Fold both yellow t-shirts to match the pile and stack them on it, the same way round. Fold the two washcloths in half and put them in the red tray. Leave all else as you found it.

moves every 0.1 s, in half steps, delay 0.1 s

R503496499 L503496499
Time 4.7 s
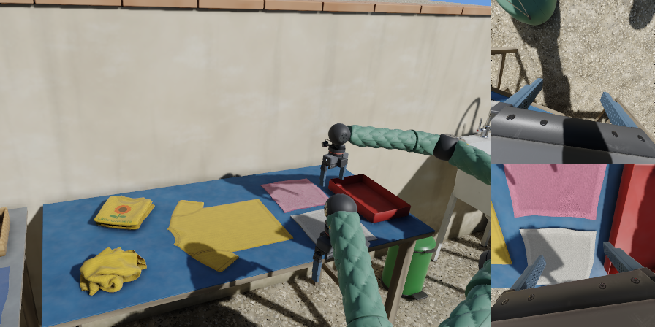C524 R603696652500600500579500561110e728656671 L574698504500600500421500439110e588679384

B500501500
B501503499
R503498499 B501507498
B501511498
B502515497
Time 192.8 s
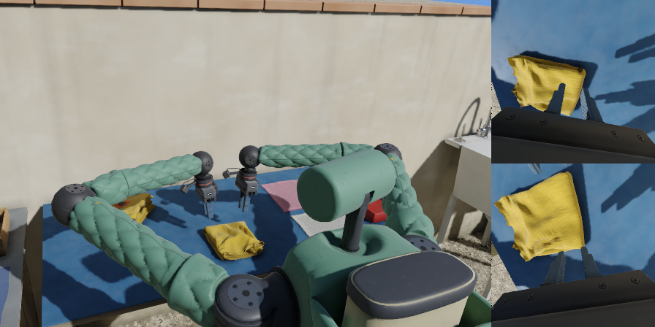C524 R509711610492599487461509592030e639646604 L477711596515599497461509592030e395645495

R500538504494500499500e481526506 L500538500494500499500
R500554504492500498500 L498552499492500498500
R504564502 L498562499495500497500e508536520
R503562499 L501562498
R503544499 L501544498500500500500
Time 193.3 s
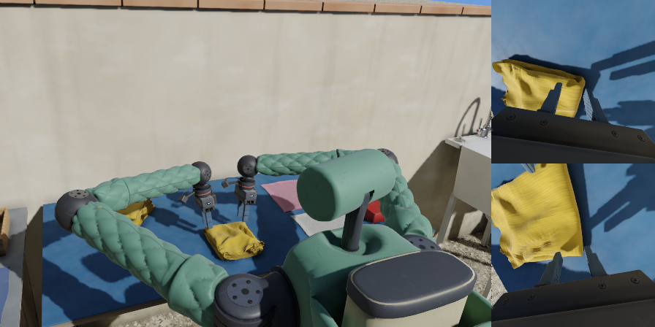C524 R509724611494598483461514591042e637651605 L476724596517598492461514591042e396650497

R501528498 L502528496
R503514499 L501514498
R502508496 L503508499
R501506498 L503504499
R501506498 L501506498
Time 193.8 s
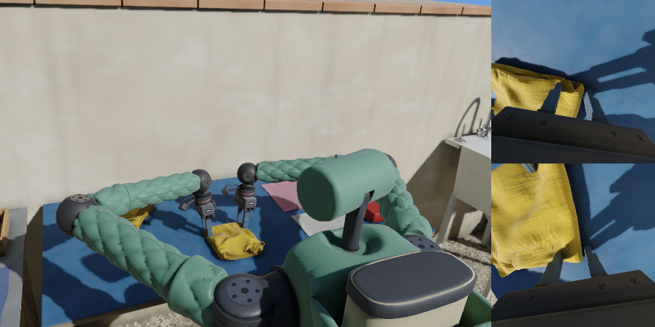C524 R509730611494598483461514591042e637656606 L476730596517598492461514591042e396654498

R503506499 L501506498
R503504499 L501506498
hold
R501500498
hold
hold
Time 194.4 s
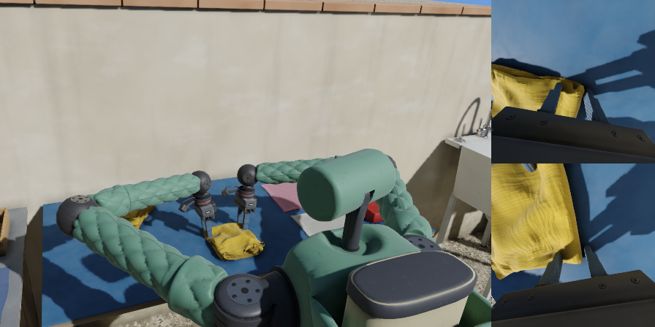C524 R509732611494598483461514591042e637657606 L476731596517598492461514591042e396655498

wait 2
R505500491493500496460 L505502491492500498460
R508502484486500492460 L508502484487500495460
R508504481485500494460e483512502 L510504481485500494460
R508506481488500496500e483512502 L510504481489500494464
R506502485493500496490 L507502488493500496500
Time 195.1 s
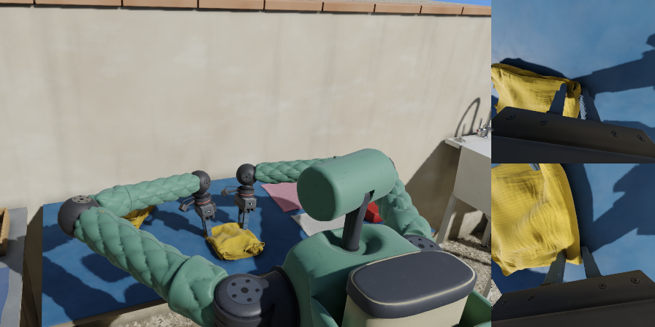C524 R510731609497597476462521590019e636657606 L477732594519597486462521590015e396656499

R503504495496500498495 Le506508510
R501504498498500499495
R501502498500500500495
R502502496 L499506497
hold
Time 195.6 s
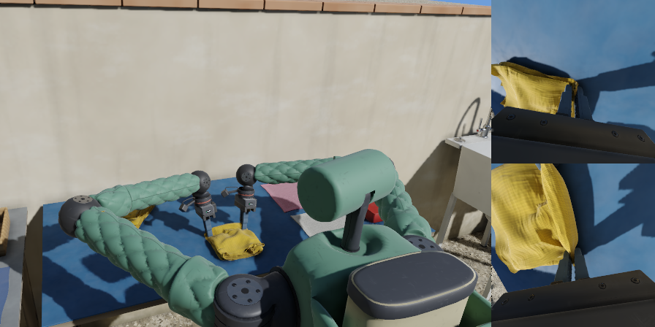C524 R511731608498596473462525589007e636658606 L478731593521596483462524589008e397656499

hold
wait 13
R502496496 L499498497
R502486496 L500488496501500503500
R503470495503500499500 L501472494504500502500
R505454491504500500500 L502456492504500502500
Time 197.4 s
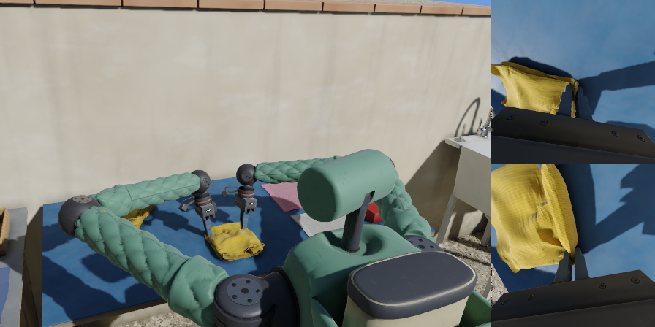C524 R511731608498596473462524589007e636657606 L478730593521596483462524589007e397656499

R507442488505500503500 L503442490504500502500e501478498
R508442486 L507440488504500502500e503472499
R508442486505500503500 L507442488505500503500
R506446485508500502500e499474497 L508446486507500504500
R508446481508500502500e502472496 L508446481507500504500
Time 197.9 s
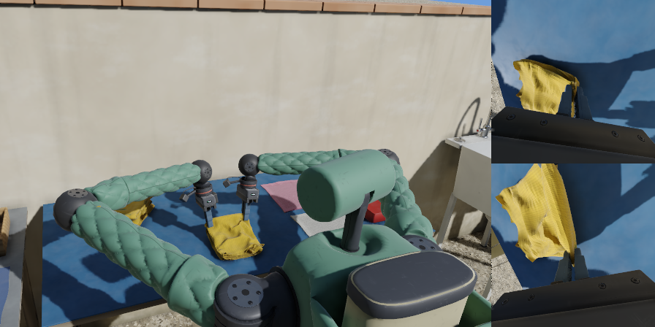C524 R512718605497597477462520590007e639651605 L479718591519597486462520590007e395649496

R509446480507500504500e509476496 L509446480507500504500
R510448476507500504500e509480496 L510448478508500502500
R512446477507500504500e509482496 L512448477508500502500
R510448476507500504500e507480495 L510448476507500504500
R510448476507500504500 L510448476507500504500
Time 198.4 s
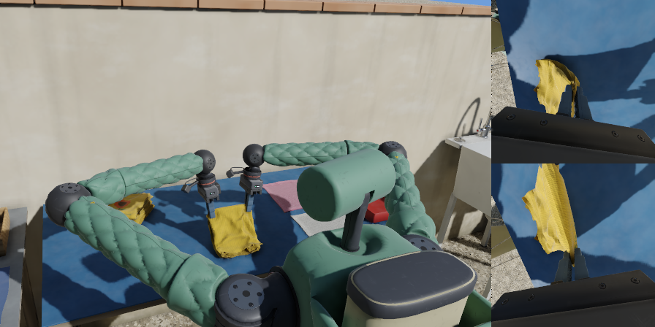C524 R514704600494598484462513591007e644642603 L481704586516598493461513591007e393642490

R510450478510500503500 L510448478509500505500
R510448478510498503500 L510448476510500503500
R510448478509500505500 L510448476510500503500
R510448476509500505500e508476493 L510448476509500505500e499476488
R510446478509500505500 L509448480509500505500e501474489
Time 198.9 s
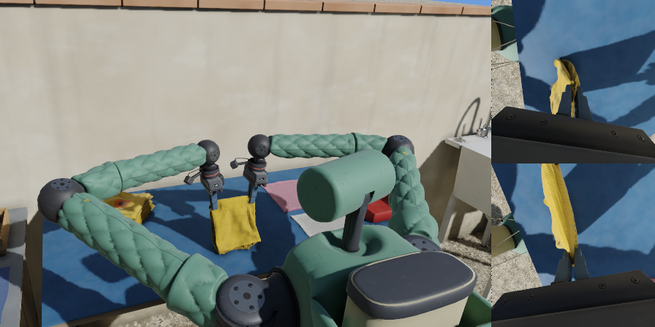C524 R516691594490599491461504592007e648635601 L483691580513599501461504592007e392636485

R509444480510500503500 L509444480509500505500e501476489
R506444485510500503500 L506444485509500505500e499478488
R501442489509500505500 L503440490509500505500
R498442495507500504500 L497442496509500505500
R494442499507500504500 L494442499508500502500
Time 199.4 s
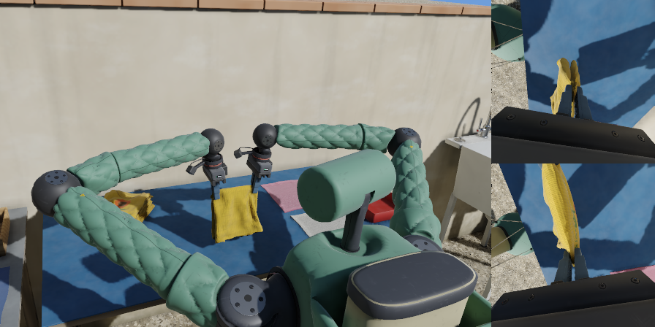C524 R517678590487599500461495592007e651627598 L484678576509599509461495592007e392628480

R490442502508500502500 L490442502508500502500
R487442502508500502500e482474495 L487442502507500504500
R486446504505500503500e482476495 L486444504507500504500e505480496
R487450507505500503500 L486450504505500503500e504484497
R490462506505500503500 L490462506505500503500e504492502
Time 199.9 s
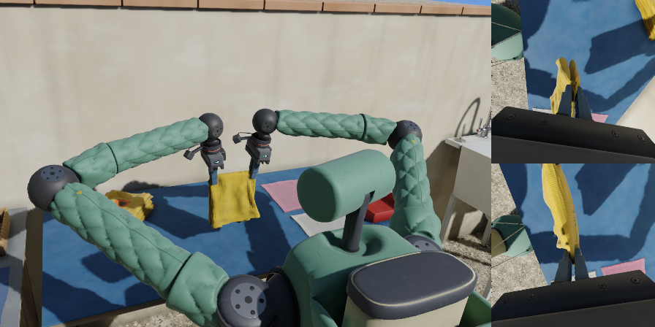C524 R514663591485599506461489592007e649620596 L481664577507599515461489591007e392622477

R494476503 L493476505e503498504
R496488503
L500492500
hold
R504496497
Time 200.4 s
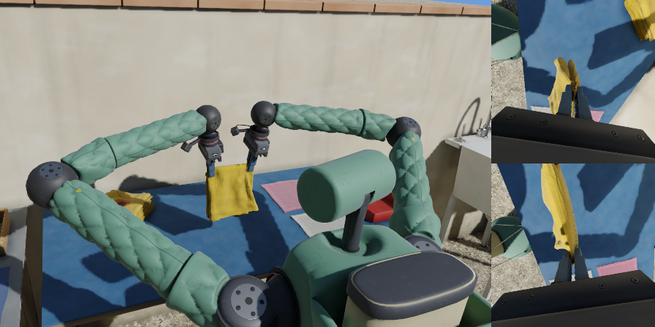C524 R512658592484598508462486591007e647617595 L479658578506598517461486591007e392620476

hold
hold
hold
hold
R502496496
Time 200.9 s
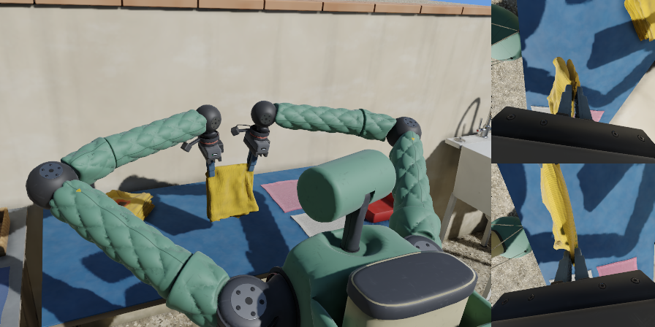C524 R513658592484598508462486591007e647617595 L479658578506598517461486591007e392620476

hold
hold
R503498499
hold
hold
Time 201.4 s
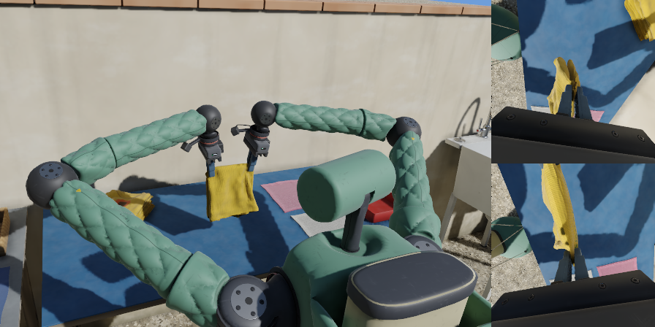C524 R513658592484598508462486591007e647617595 L479658578506598517461486591007e392620476

hold
hold
hold
hold
hold
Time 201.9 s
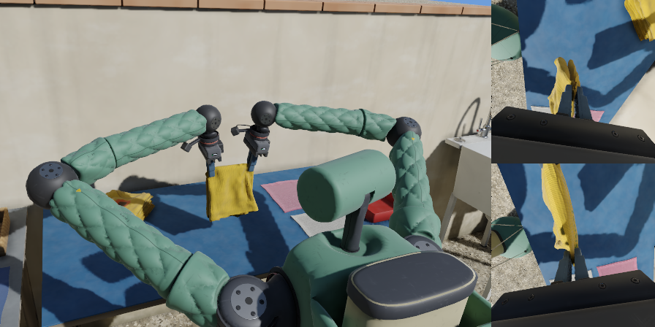C524 R513658592484598508462486591007e647617595 L479658578506598517461486591007e392620476

hold
hold
B500501500
B500507500
B501516500
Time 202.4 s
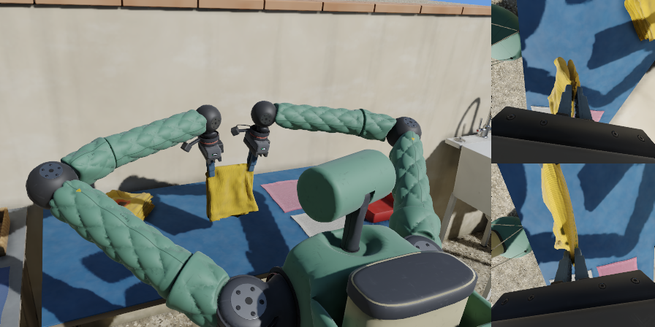C524 R513658592483598508462486591007e647617595 L479658578506598517461486591007e392620476

B501527499
B502537499
B502547500
L496498495 B502552500
B502557500
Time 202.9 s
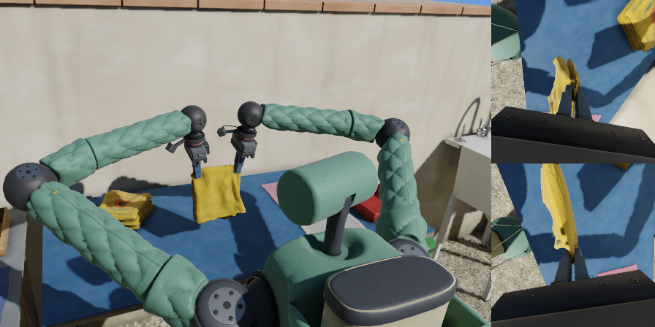C524 R498658587483598508462486591007e632617590 L465658573505598517461486591007e377620470

B503561500
B503562500
B503560500
B502557501
B502551501
